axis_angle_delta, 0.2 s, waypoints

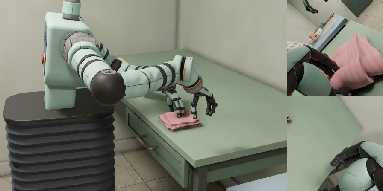R 430 -366 943, 0 1 -100, 96 30 1, 45, tips 13 11 105, 18 68 105, 4 68 105. L 447 -69 820, 8 -33 -94, -21 92 -34, 31, tips 13 -18 104, 17 -62 105, 4 -60 105. Base. Camera -73 -1510 1445, 24 91 -33, 97 -25 0

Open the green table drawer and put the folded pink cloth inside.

right position: 0.0 0.0 0.0; thumb: 0.0 -0.1 0.0; middle: 0.0 0.0 0.0
left position: 0.0 -0.3 -0.3; rotation: -0.70 -0.67 0.25 0.3; gripper: 2.2; thumb: 0.0 -0.4 0.0; index: 0.0 0.6 0.0; middle: 0.0 0.5 0.0
base: 0.0 0.0 0.0
